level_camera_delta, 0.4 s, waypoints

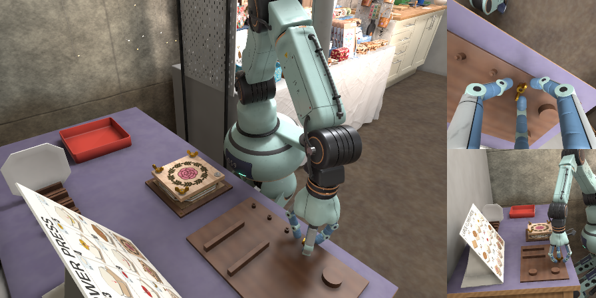R 198 531 442, -1 100 0, 66 0 -75, 33, tips 0 -25 146, 21 13 146, -20 12 146. Base. Camera 560, 1 54 84, 100 -1 0

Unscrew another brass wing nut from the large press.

R500486500500499499498t500502500i498498500m501499500 B500500500
